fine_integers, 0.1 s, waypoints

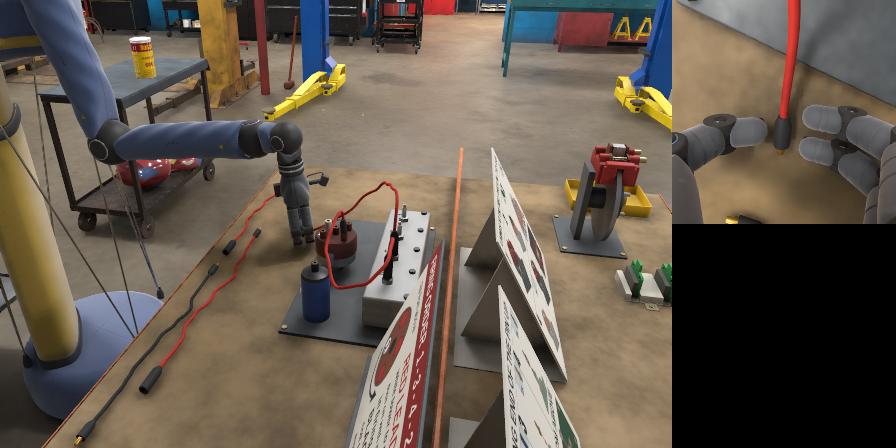R 573 -676 9, 11 -3 -99, -28 -96 -1, 28, tips 0 -26 159, 15 25 160, -15 24 160. Base. Camera 172 -1796 686, 35 80 -48, 91 -41 -1
57270,-67640,857,30942,-4486,1767,2766,0,-2569,15876,1517,2452,16037,-1517,2442,16048,0,0,0

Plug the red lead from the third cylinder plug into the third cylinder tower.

57225,-67607,862,30940,-4485,1767,2223,0,-2169,15876,1517,1952,16037,-1517,1942,16048,-15,-36,2
